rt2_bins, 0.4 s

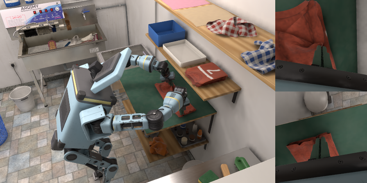R 661 -193 915, 13 -1 -99, -99 -1 -13, 2. L 723 113 938, 40 -1 -92, 80 -49 35, 2. Base. Camera 45 -1214 2092, 21 74 -64, 95 -32 -5

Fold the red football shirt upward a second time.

0 129 128 123 128 127 128 255 132 128 109 135 123 111 255 128 128 128
